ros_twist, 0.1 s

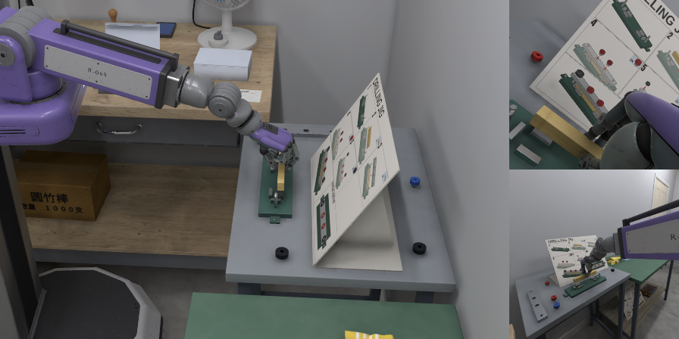R 653 -121 908, 13 -1 -99, 98 -12 13, 11, tips 15 35 121, 24 60 122, 6 61 122, -8 28 65, -16 31 57. Base. Camera 510 -1499 1844, 5 82 -57, 100 -5 1

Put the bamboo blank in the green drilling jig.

twist: {linear: {x: -0.015, y: -0.001, z: -0.036}, angular: {x: 0.00, y: 0.00, z: 0.00}}
gripper: {position: 0.000}
thumb: {thumb_x: 0.000, thumb_y: 0.000, thumb_z: 0.000}
index: {index_x: 0.000, index_y: 0.000, index_z: 0.000}
middle: {middle_x: 0.000, middle_y: 0.000, middle_z: 0.000}
ring: {ring_x: 0.000, ring_y: 0.000, ring_z: 0.000}
little: {little_x: 0.000, little_y: 0.000, little_z: 0.000}
cmd_vel: {linear: {x: 0.000, y: 0.000}, angular: {z: 0.00}}
